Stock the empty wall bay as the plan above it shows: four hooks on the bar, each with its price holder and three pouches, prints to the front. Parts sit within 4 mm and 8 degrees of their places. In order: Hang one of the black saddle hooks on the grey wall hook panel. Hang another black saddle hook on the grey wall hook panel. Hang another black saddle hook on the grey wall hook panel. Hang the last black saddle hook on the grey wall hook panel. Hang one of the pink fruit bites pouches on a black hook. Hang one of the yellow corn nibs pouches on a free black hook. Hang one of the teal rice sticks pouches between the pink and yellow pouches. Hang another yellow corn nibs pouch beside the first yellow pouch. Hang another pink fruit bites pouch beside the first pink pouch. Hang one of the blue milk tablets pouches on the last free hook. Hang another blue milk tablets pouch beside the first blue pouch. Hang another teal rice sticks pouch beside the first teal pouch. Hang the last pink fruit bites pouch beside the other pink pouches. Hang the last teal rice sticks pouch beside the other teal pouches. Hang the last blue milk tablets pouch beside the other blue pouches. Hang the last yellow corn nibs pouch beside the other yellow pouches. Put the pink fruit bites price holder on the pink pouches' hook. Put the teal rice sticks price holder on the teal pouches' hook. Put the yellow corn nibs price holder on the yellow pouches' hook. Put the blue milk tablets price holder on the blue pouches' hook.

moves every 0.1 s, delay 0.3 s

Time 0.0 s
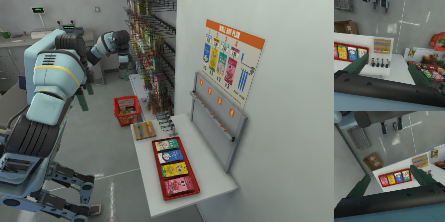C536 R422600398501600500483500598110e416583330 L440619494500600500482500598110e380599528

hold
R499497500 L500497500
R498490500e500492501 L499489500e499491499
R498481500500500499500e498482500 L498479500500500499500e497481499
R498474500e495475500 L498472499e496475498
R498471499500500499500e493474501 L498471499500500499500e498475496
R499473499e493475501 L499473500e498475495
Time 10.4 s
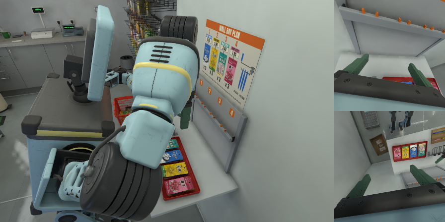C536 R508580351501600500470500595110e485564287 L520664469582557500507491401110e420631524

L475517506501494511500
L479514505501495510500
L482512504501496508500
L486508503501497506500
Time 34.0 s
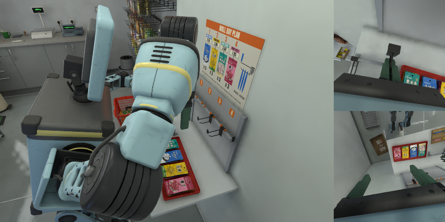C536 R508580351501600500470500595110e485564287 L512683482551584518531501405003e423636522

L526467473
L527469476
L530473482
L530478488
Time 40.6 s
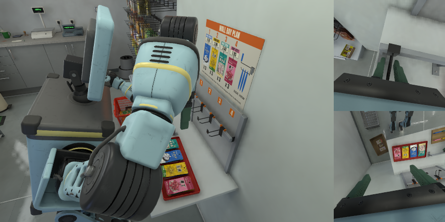C536 R508580351501600500470500595110e485564287 L493714511551584519531502405024e399637526

hold
hold
L500499500
L500496500
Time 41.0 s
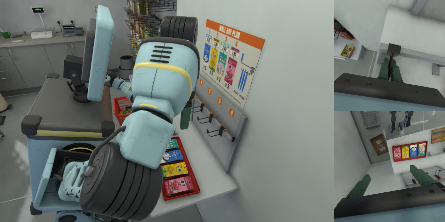C536 R508580351501600500470500595110e485564287 L493714511551584519531502405008e399638526

L500491500
L501483499
L503475497e500490502
L510466491e505489502
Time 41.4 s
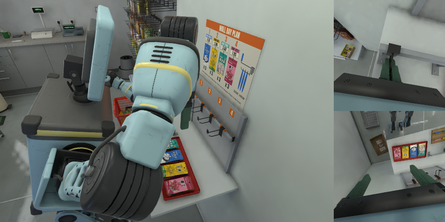C536 R508580351501600500470500595110e485564287 L493713511551584518531502405003e399637526

L518460486500500499500
L527457482
L527461479499500500500
L527458478
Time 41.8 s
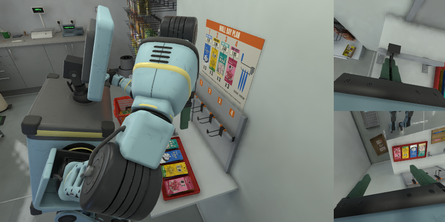C536 R508580351501600500470500595110e485564287 L493704509550585518531502405003e399634527

L526458478499500501500
L526458478
L526458478
L527460479e535488491
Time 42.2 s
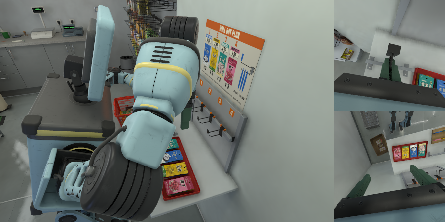C536 R508580351501600500470500595110e485564287 L505686501551584518531501405003e409632526

L528463482e535486489
L530469487
L530475492499500500500
L525483496
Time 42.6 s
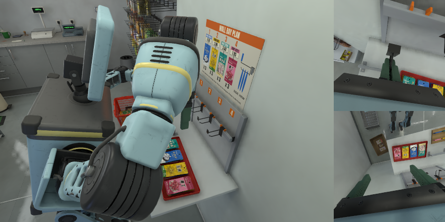C536 R508580351501600500470500595110e485564287 L517668492550585517531501405003e424629523

L517489498
L508494500
hold
hold
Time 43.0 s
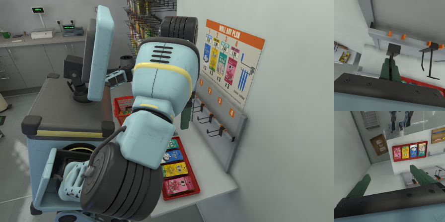C536 R508580351501600500470500595110e485564287 L530657488550585516531500405003e437625518

L500500500
L501500500
L505500501
L510500503
L515501505501500500500
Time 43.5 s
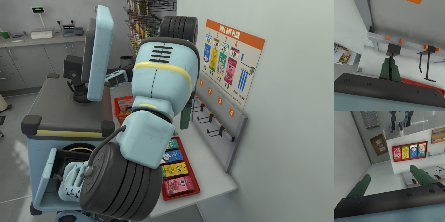C536 R508580351501600500470500595110e485564287 L531656488550585516531500405003e438624517

L517503506
L513506504
L508508502
L503510501
